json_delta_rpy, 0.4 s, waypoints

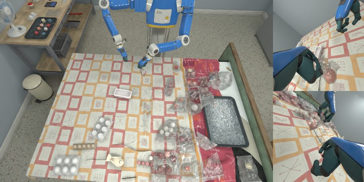R 446 -350 905, 0 0 -100, 86 51 0, 16, tips 17 25 106, 17 69 107, 6 43 74. L 567 -165 942, -1 0 -100, -60 80 1, 0, tips 17 -43 104, 19 -55 106, 6 -45 63. Base. Camera 1497 -142 2072, -51 -4 -86, -7 100 -1

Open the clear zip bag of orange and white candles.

{"right": {"position": {"x": -0.6, "y": -0.7, "z": -1.3}, "rotation": {"roll": -0.1, "pitch": 0.0, "yaw": -0.9}, "grip": 0.18, "thumb": {"thumb_x": 0.0, "thumb_y": -0.1, "thumb_z": 0.2}, "index": {"index_x": 0.0, "index_y": -0.4, "index_z": -0.2}, "middle": {"middle_x": 0.0, "middle_y": 0.7, "middle_z": -0.5}}, "left": {"position": {"x": -3.3, "y": -36.3, "z": -4.0}, "rotation": {"roll": -0.2, "pitch": -0.3, "yaw": -5.4}, "thumb": {"thumb_x": 3.7, "thumb_y": -15.5, "thumb_z": -9.9}, "index": {"index_x": 2.7, "index_y": 14.3, "index_z": -8.9}, "middle": {"middle_x": 0.0, "middle_y": 0.3, "middle_z": 0.7}}, "base": {"forward": 0.8, "left": 0.0, "turn_left": 0.0}}
